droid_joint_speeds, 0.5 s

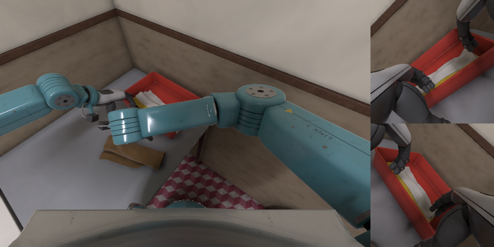R joints 77 -11 -94 92 35 -109 119, 411 106 107, 3 4 -100, 94 -35 2, 70, tips 15 4 125, 21 90 126, 4 89 125. L joints 57 64 -63 116 60 -50 20, 481 236 107, 0 -5 -100, -85 53 -2, 68, tips 15 -5 124, 21 -88 125, 4 -88 125. Torso joints 293. Base. Head 0 57. Camera 143 0 554, 54 0 -84, 0 -100 0

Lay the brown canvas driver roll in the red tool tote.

[-0.16, -0.12, -0.10, 0.10, -0.14, -0.08, 0.04, 0.15, 0.000, -0.011, 0.000, 0.000, 0.012, 0.000, 0.000, 0.009, 0.000, -0.32, 0.41, 0.00, 0.42, -0.38, 0.23, 0.45, 0.16, 0.000, 0.011, 0.000, 0.000, -0.011, 0.000, 0.000, -0.011, 0.000, 0.000, 0.000, 0.000, 0.000, 0.00, 0.00]
